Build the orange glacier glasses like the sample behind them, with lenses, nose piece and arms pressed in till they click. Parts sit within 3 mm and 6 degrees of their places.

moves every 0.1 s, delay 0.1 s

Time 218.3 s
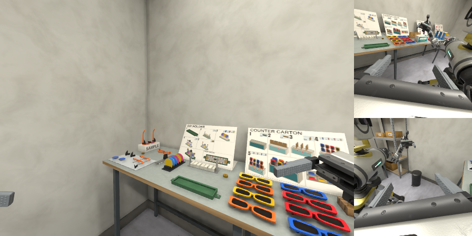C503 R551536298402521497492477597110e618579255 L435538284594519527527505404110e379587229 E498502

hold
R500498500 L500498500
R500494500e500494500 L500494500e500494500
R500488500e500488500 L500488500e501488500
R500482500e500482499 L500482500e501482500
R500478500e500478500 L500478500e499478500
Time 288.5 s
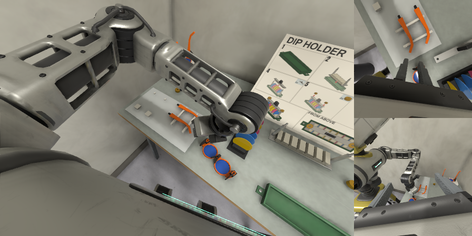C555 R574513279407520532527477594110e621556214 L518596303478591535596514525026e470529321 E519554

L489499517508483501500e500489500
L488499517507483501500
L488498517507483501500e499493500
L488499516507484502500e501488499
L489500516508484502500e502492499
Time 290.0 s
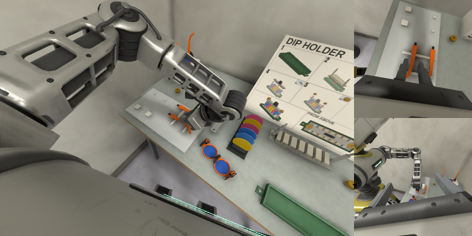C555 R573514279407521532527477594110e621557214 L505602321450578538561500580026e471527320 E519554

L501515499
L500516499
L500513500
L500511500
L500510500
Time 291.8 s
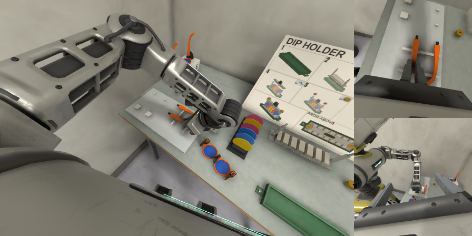C555 R573514279407521532527477594110e621557214 L506608321451578539561500579010e473532320 E519554

L508477491489502492500
L510478488486502489500
L511478486486502489500
L512478485485503489500
L512476486485503489500
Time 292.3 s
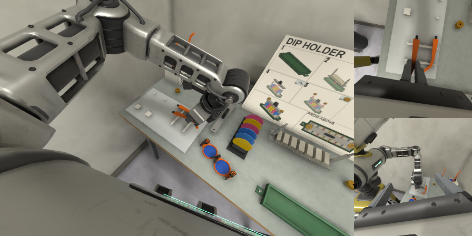C555 R574514279407520532527477594110e621557214 L511595315466591522565506576010e464525323 E519554

L512476486485503488500
L512476486486503488500
L512476485486503489500
L512478484485503489500
L515483482485503488500
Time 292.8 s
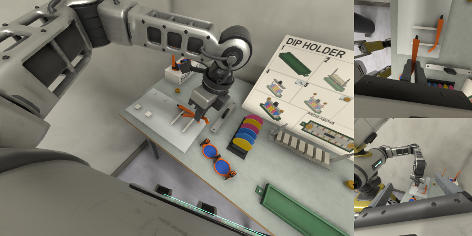C555 R574514279407520532527477594110e621557214 L517582307487599497571511569010e455522324 E519554

L517488479486503488500
L519494477486503488500
L520498475486503487500
L521499474487503487500
L521499474487502487500
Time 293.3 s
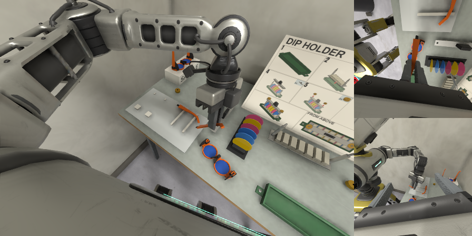C555 R573514279407520532527477594110e621557214 L527578295509595472578511562010e451528324 E519554

L521500474487502486500
L520501475487502486500
L520503475488503486500
L520505475488503486500
L520507476488502486500
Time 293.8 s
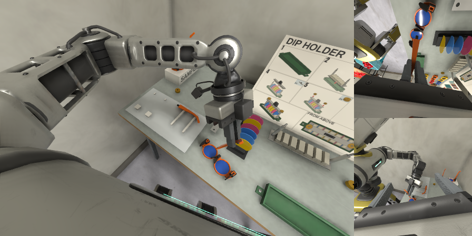C555 R574514279407521532527477594110e621557214 L538578281529581450583505556010e451540323 E519554

L519507478488501486500
L516509481490501488500
L512511485492501490500
L506515491
L502518497499501498500
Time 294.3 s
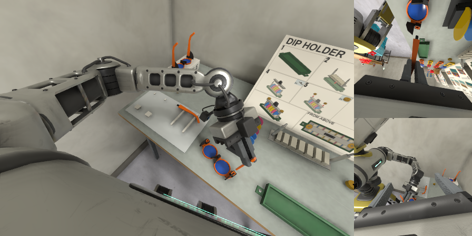C555 R573514279407521532527477594110e621557214 L546583271544563436584497554010e451554319 E519554

L500513500
L500505500500500500500
hold
hold
L499503500
L498506499
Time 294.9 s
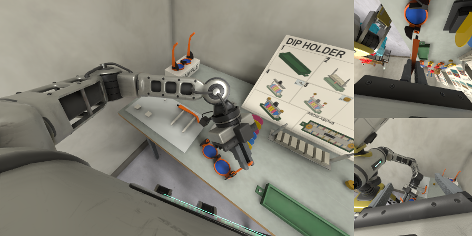C555 R574514279407521532527477594110e621557214 L546588271544563435584496554010e451558318 E519554

L498507499
L499506499
L500506500
L500505500
hold
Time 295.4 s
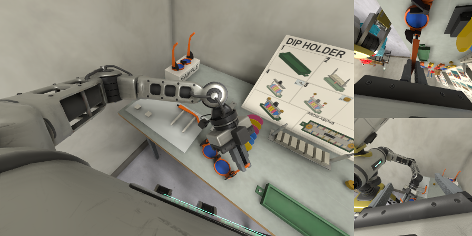C555 R573514279407521532527477594110e621557214 L546591270544563435584496554010e450559317 E519554

hold
L500500501
hold
L500501500
L500504500
L500508500
L500506500
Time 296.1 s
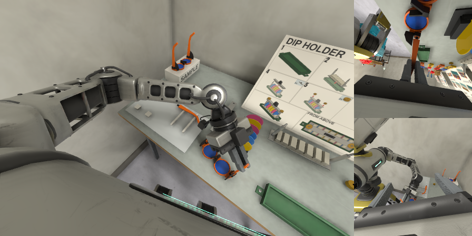C555 R573514279407521532527477594110e621557214 L546592270544563435584496554010e450560317 E519554

hold
L500502500
hold
hold
L500506500500500501500
L500509500
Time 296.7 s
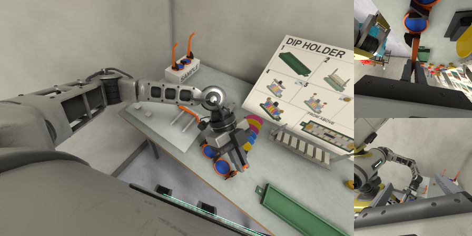C555 R574514279407521532527477594110e621557214 L546593271544562435584496554010e450560317 E519554

L499510500
hold
L500505499
L500502499
L500501499
hold
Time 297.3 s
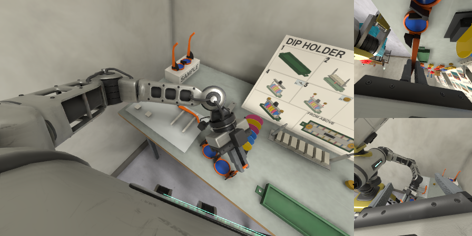C555 R573514279407521532527477594110e621557214 L546593271544563435584497554010e450560317 E519554

hold
L500501500500500500516
hold
hold
hold
L497494504
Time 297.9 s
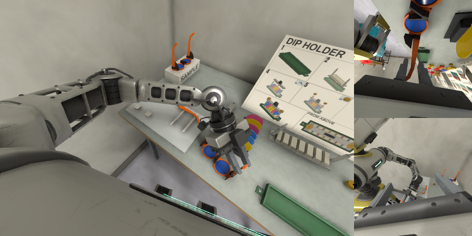C555 R574514279407520532527477594110e621557214 L546594271544563435584497554026e450560317 E519554

L492485511
L489481518501500501500
L488484520502500503500
L489490520505499507500
L489497521509498511500
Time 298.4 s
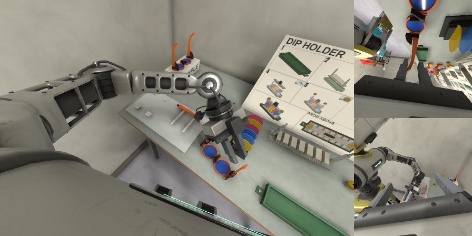C555 R574514279407521532527477594110e621557214 L542587277542564436584498554026e447556319 E519554

L490502523512498513500
L490503524512498514500
L489504524512498515500
L489504523513498515500
L489505523513498514500
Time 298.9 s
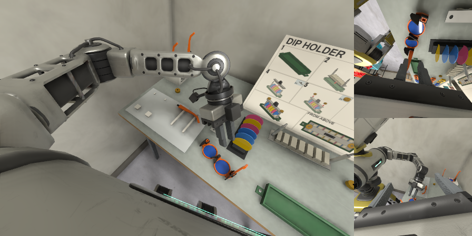C555 R573514279407521532527477594110e621557214 L536587289527584452582506557026e449544323 E519554

L489505524513497514500
L489506524514497514500
L489506524514497514500
L489506524513497513500
L489505524514497513500
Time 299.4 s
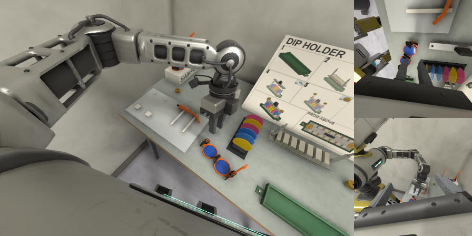C555 R573514279407521532527477594110e621557214 L530590302505597476576512564026e456534324 E519554

L489505524514497513500
L489505524514497513500
L489506524514497512500
L489506523515497512500
L489506523515497512500
